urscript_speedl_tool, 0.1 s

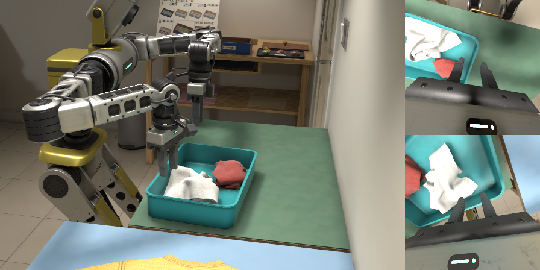R -76 560 1162, 4 100 5, -49 6 -87, 36. L -4 522 1425, -1 100 -6, 19 6 98, 38. Base. Camera 1473, 1 37 93, 100 -2 0

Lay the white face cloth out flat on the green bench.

speedl(in_tool([-0.005, 0.001, -0.001, 0.02, 0.00, -0.04]), a=5) # right
rq_move(171) # right
speedl(in_tool([0.009, -0.159, 0.113, 0.00, 0.00, 0.00]), a=5) # left
rq_move(167) # left
set_base([0.000, 0.000, 0.00])
